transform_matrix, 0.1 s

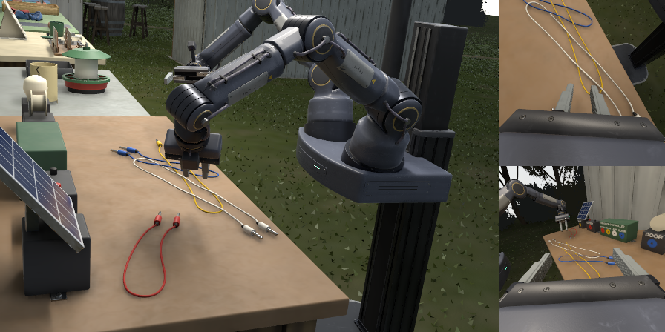R 487 -317 188, 36 93 -7, 93 -36 -8, 110. L 554 282 99, -21 -61 -77, -95 32 0, 30. Base. Camera 784 1452 502, -27 -91 -30, -96 26 9
right matrix: 0.103 0.928 0.358 0.487 0.033 -0.363 0.931 -0.317 0.994 -0.084 -0.068 0.188; gripper: 0.110
left matrix: -0.247 -0.947 -0.207 0.554 -0.728 0.322 -0.606 0.282 0.640 0.001 -0.768 0.099; gripper: 0.030
base: 0.000 0.000 0.000

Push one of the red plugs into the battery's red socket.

right matrix: 0.103 0.929 0.356 0.491 0.035 -0.361 0.932 -0.316 0.994 -0.084 -0.070 0.187
left matrix: -0.245 -0.947 -0.209 0.557 -0.726 0.322 -0.608 0.283 0.642 0.003 -0.766 0.097
base: 0.044 0.019 0.056
